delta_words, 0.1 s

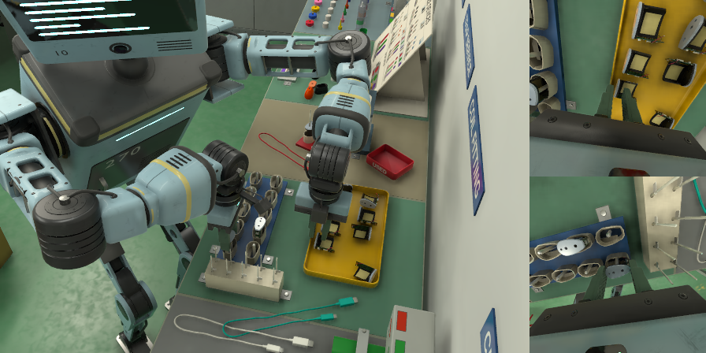R -79 861 750, -1 100 -1, -25 -1 -97, 40. L 117 880 779, -4 100 1, 96 4 -28, 16. Base. Camera 1720, 0 67 74, 100 0 0

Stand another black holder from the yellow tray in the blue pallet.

R down 5 near 1 open 10 L down 4 tipaway 0 close 16 B500500500
